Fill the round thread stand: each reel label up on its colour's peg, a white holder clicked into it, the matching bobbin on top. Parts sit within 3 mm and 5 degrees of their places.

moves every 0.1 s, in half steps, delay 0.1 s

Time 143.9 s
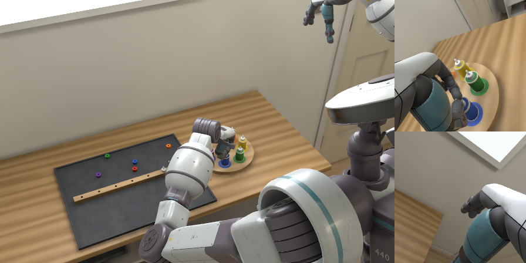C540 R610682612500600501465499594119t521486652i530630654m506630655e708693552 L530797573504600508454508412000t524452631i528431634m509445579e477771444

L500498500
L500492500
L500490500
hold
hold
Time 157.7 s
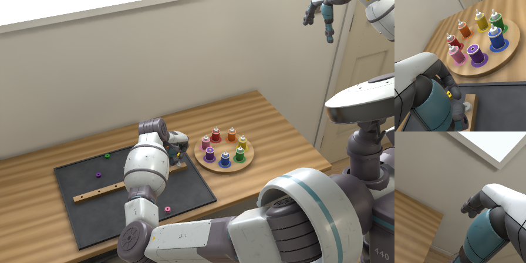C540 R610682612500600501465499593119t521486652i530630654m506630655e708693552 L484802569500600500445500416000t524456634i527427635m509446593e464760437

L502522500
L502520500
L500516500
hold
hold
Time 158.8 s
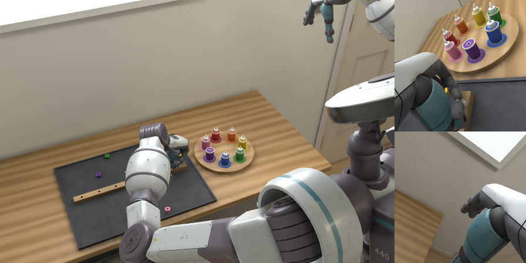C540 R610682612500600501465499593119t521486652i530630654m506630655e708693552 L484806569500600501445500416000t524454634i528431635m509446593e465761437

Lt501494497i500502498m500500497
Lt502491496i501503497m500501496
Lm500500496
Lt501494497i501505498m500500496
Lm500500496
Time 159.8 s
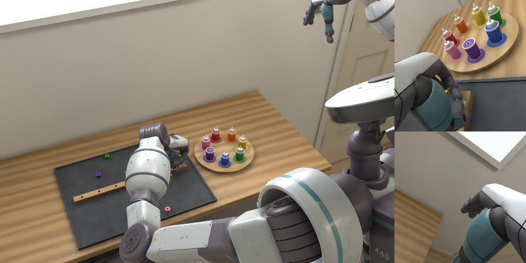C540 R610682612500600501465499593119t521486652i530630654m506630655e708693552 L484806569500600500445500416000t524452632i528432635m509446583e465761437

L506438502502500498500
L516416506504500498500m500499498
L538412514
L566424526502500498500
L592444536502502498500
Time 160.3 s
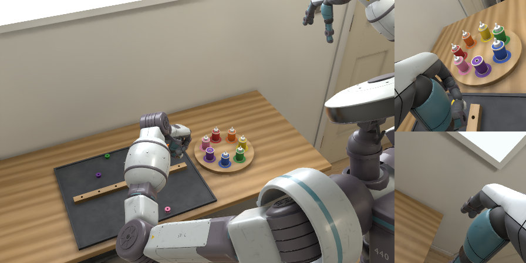C540 R610682612500600501465499593119t521486652i530630654m506630655e708693552 L489789571501600503445503416000t524452632i528432635m509445579e463757441

L602462540502502498500
L598484540504500498500e528506546
L586516532504500496500
L560538522
L530544510504500498500
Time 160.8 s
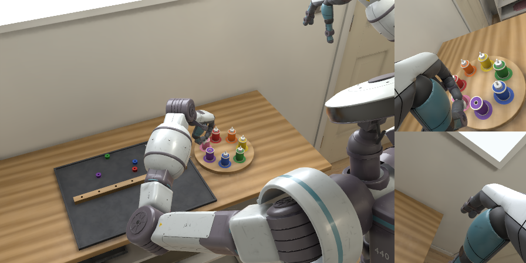C540 R610682613500600501465499594119t521486652i530630654m506630655e707693552 L513785580503600505445506417000t524452632i528432635m509445579e471760451

L506536502504500498500
L500522498
hold
hold
hold
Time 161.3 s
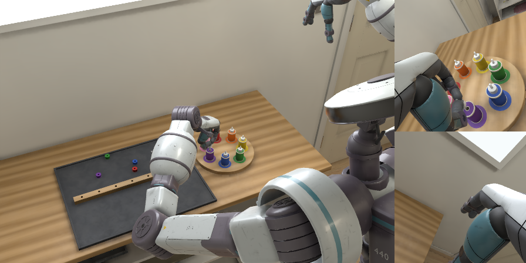C540 R610682612500600501465499593119t521486652i530630654m506630655e707693552 L515791581504600507445508417000t524452632i528432635m509445579e472762449

L500502500498500498500
L500504500496500496500
L500506500
L500508502
L502508502
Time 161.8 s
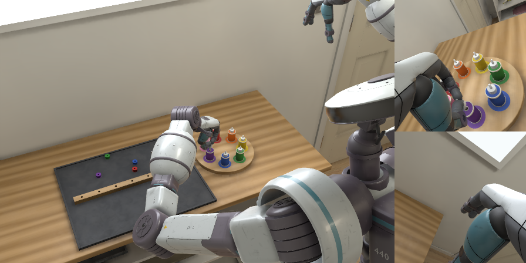C540 R610682612500600501465499593119t521486652i530630654m506630655e707693552 L515792581506600505445507417000t524452632i528432635m509445579e473762450

L502506502
L500506504
L500508504
L500510500
L500510498
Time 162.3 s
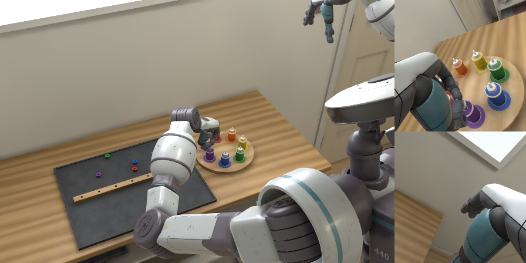C540 R610682612500600501465499593119t521486652i530630654m506630655e708693552 L515793581506600505445507417000t524452632i528432635m509445579e473763450

hold
hold
L500506500
hold
hold
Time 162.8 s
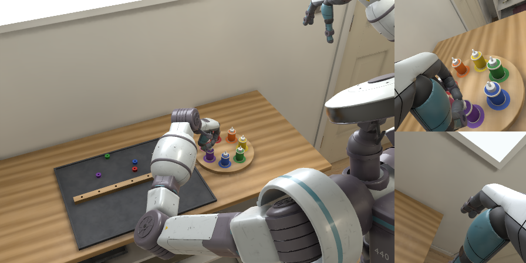C540 R610682612500600501465499593119t521486652i530630654m506630655e708693552 L515794581506600505445508417000t524452632i528432635m509445579e473763450

L500510498
L500516500
L498522500t502495499m500499500
L498522500
L500524498
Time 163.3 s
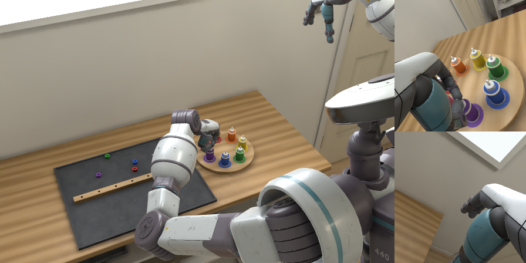C540 R610682612500600501465499593119t521486652i530630654m506630655e707693552 L515796581506600505445508417000t524452632i528432634m509444579e474764450

L500528500
L500530500t501494498
L500528500
hold
hold
L500516500
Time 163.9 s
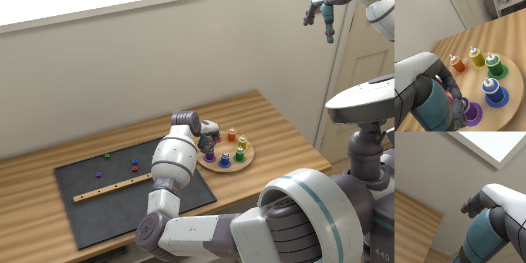C540 R610682612500600501465499593119t521486652i530630654m506630655e708693552 L515797581506600506445508417000t524452631i528431634m509444579e474764449

L500506500
L500498500
L500490500
L500488500
hold
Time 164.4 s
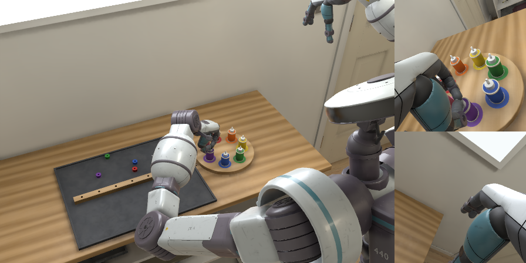C540 R610682613500600501465499594119t521486652i530630654m506630655e707693552 L515795581506600505445507417000t524452632i528432635m509444579e474764450

hold
hold
L500502500
hold
hold
L500502500
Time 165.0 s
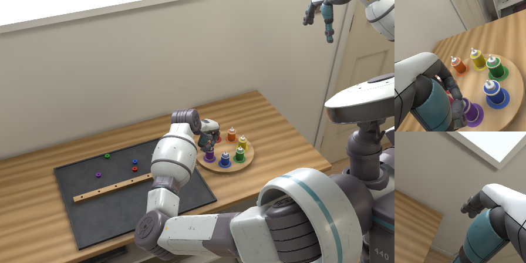C540 R610682612500600501465499593119t521486652i530630654m506630655e707693552 L515795581506600505445507417000t524452632i528432635m509444579e474764450

hold
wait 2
L500504500
L500508500t501496498i501504498
Lt500499499i500501499
Lt500501500i500499500
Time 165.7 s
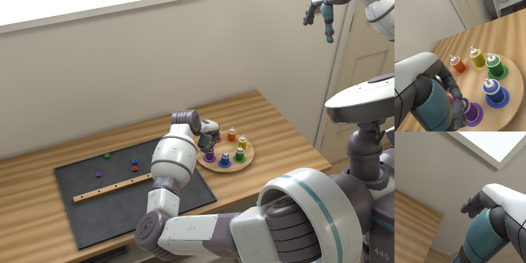C540 R610682612500600501465499593119t521486652i530630654m506630655e707693552 L515796581506600505445507417000t524452632i528431635m509444579e474764449

hold
Lt500501500i500499500
Lt500501500i500499500
Lt500502500i499498500
hold
L500498500500498500500i500499500m500500501
L500482500498484502500i500499500m500501506
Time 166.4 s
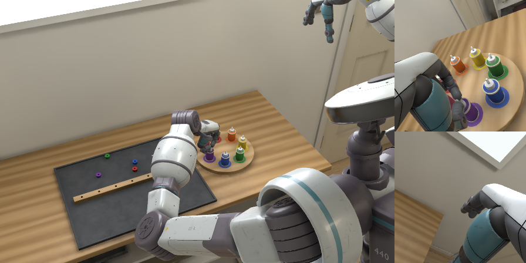C540 R610682612500600501465499593119t521486652i530630654m506630655e708693552 L515796581506600505445507417000t523455632i527428635m509444579e474764449

L498464500498470502500m500500507
L476450504498462502500t501501501m500500507
L450456506498460502500t501503501i500498500m500500507
L422482510496460502500t500506500i499495500m500501506
L408516512496462502500t500508500i499492500m500501505
